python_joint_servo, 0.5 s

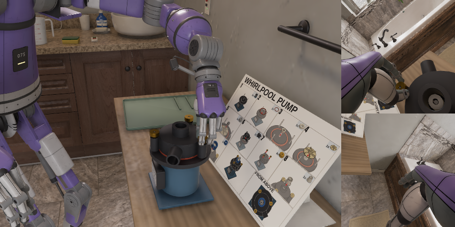R joints 17 27 25 130 36 -94 1, 392 -344 222, 0 0 -100, 100 0 0, 96, tips 15 -12 123, 21 106 124, 4 106 125, -13 107 122. L joints 100 27 -94 68 98 -42 -22, 611 44 202, 0 -1 -100, -55 84 0, 15, tips 24 -32 124, 24 -64 126, 5 -60 123, -10 -41 58. Torso joints 469. Base. Camera 828 -572 596, -40 80 -45, 89 45 1
right.servo_j([0.288, 0.475, 0.431, 2.276, 0.630, -1.648, 0.013])
right.gripper.move(0.096)
right.move_thumb(0.015, -0.012, 0.123)
right.move_index(0.021, 0.106, 0.124)
right.move_middle(0.004, 0.106, 0.125)
right.move_ring(-0.013, 0.107, 0.122)
left.servo_j([1.751, 0.466, -1.642, 1.181, 1.703, -0.741, -0.380])
left.gripper.move(0.015)
left.move_thumb(0.024, -0.032, 0.124)
left.move_index(0.024, -0.064, 0.126)
left.move_middle(0.005, -0.060, 0.123)
left.move_ring(-0.010, -0.041, 0.058)
torso.move(0.469)
base.move(0.000, 0.000, 0.000)

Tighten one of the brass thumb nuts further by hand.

right.servo_j([0.291, 0.475, 0.428, 2.274, 0.629, -1.648, 0.014])
left.servo_j([1.686, 0.338, -1.469, 0.869, 1.934, -1.036, -1.042])
left.gripper.move(0.000)
left.move_thumb(0.011, -0.054, 0.116)
left.move_index(0.022, -0.050, 0.121)
left.move_middle(0.006, -0.055, 0.121)
left.move_ring(-0.010, -0.043, 0.056)
